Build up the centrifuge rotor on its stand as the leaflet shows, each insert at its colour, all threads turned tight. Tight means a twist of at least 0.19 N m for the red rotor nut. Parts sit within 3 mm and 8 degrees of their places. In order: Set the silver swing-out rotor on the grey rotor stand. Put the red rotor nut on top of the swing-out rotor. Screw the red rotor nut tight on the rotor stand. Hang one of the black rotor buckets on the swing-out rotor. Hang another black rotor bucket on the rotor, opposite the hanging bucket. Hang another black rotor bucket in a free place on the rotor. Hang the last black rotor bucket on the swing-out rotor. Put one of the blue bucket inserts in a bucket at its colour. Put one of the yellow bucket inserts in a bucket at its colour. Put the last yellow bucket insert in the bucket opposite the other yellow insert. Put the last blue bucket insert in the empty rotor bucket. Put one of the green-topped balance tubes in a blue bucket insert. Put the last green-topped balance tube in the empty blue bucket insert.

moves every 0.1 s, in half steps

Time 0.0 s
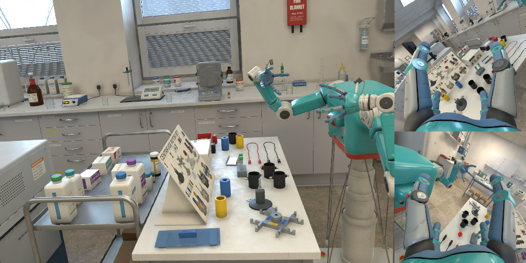C516 R594575710534507406411533470126t500427623i572500623m500572623r428500623e617630769 L617581587419507558556481581126t500573623i573500623m500427623r427500623e669648545

R503498500 L503498500t500499500i499500500m500501500r501500500
R502498504500502500500 L496500499499500499500t500491500i491500500m500509500r509500500
R500498508503506500500 L487504499496498496500t500488500i488500500m500512500r512500500
R500500518507512501500 L472510499491498492500t500489500i489500500m500511500r511500500
R502502528510518501500 L456518498486498485500t500492500i489500500m500511500r511500500
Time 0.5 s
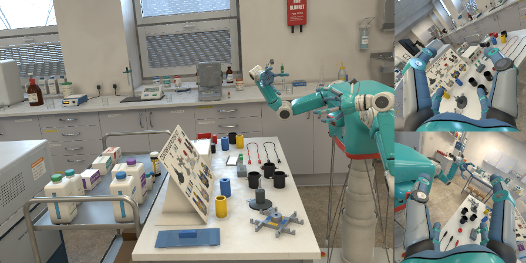C516 R594576712528510404409534477126t500427623i572500623m500572623r428500623e618630772 L612583587419513557554483582106t500560623i560500623m500440623r440500623e669646544

R501502538511524499500 L439526499482496481500t500494500i489500500m500511500r511500500
R500504545514528499500 L425532497476494479500t500495500i489500500m500511500r511500500
R500504548517530499500 L420534496475494477500t500495500i489500500m500511500r511500500
R501504549518532500500 L420534496476494476500t500494500i489500500m500511500r511500500
R501504549517532502500 L419534495476494476500t500492500i489500500m500511500r511500500
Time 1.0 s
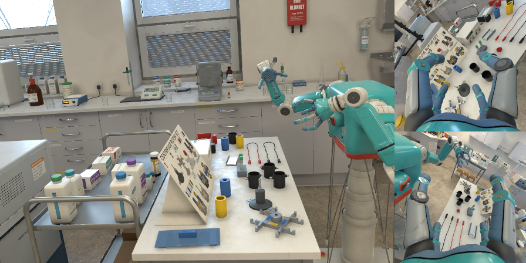C516 R593578725500525403407535509126t500427623i572500623m500572623r428500623e624629787 L591593586423543547548490587081t500551624i544500624m500456624r456500624e666632537

R500504548516530501500 L419534498475494477500t500491500i488500500m500512500r512500500
R500506548517530499500 L425530497476494479500t500491500i495500500m500505500r505500500
R500506548517532499500 L436526497481496483500t500491500i494500500m500506500r506500500
R500504548516532501500 L453518498485496487500t500491499i498500499m500502499r502500499
R501504547516532501500 L470510497491496492500t500492498i485500496m500515496r515500496
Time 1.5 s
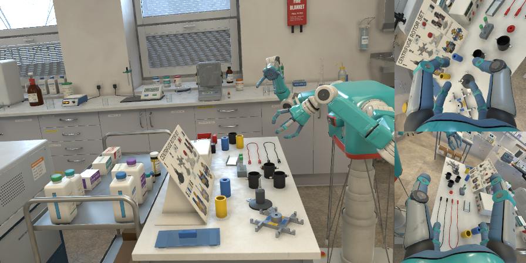C516 R592581739472539413415531542126t500427623i572500623m500572623r428500623e632625800 L573601585430563534543500590057t500537623i534500623m500466623r466500623e659611534

R501504547518532500500e528484535 L486504498496498496500t500496500i498500500m500502500r502500500
R501504547518530500500 L496500499t500494499i491500498m500509498r509500498
R500504545516530501500 Lt500485496i483500494m500517494r517500494
R500506548517532499500 Lt500500501i504500501m500496501r496500501
R501506547517532499500 Lt500504502
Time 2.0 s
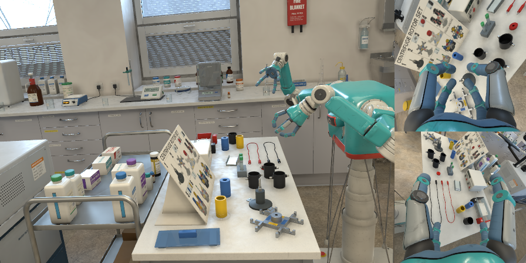C516 R591583752448553433432522570126t500427623i572500623m500572623r428500623e641620810 L572602585431564533543500590037t500528622i523500621m500477621r477500621e658609534

R500506545516532501500
R500504545516530501500
R498504547517530499500 Lt500501500
R500506545518532500500
R500506545518532500500
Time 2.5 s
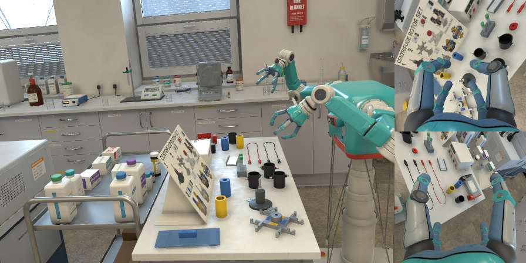C516 R590585764433560457454511588126t500427623i572500623m500572623r428500623e650614817 L572602585431564533543500590051t500532623i532500623m500468623r468500623e658609534

R500504543516530501500
R499504537513526501500e535470521
R500504527508518500500e532474518
R501500517506512500500e522480511
R499498510506506500500e507490504
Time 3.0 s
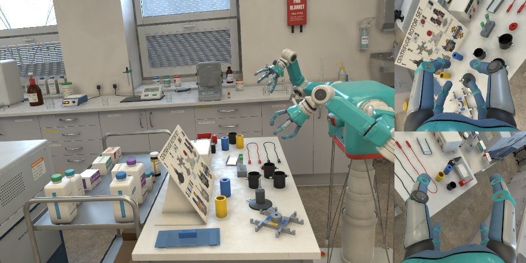C516 R589587774426564480474500597126t500427623i572500623m500572623r428500623e657608822 L572602585431564533543500590051t500532623i532500623m500468623r468500623e658609534

R500498503503502500500
hold
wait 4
R503496500 L503496500
R503494500 L503494500
hold
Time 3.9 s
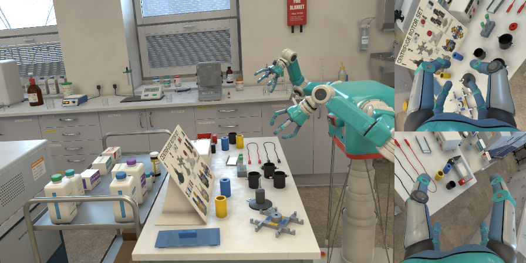C516 R590587774426564481475500597126t500427623i572500623m500572623r428500623e657607822 L572602585431564533543500590051t500532623i532500623m500468623r468500623e658609534

hold
hold
B500500503
B500500509
B500500519
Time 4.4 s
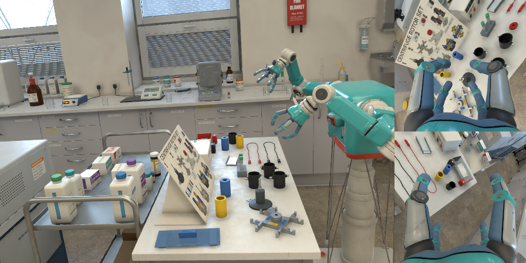C516 R588587773426565480473500596126t500427623i572500623m500572623r428500623e656607822 L573602584430564532541500591051t500532623i532500623m500468623r468500623e659609534

R501498499 L504498498 B500500530
B500501539
L501498499 B500502545
R499498499 B500503554
B500504560
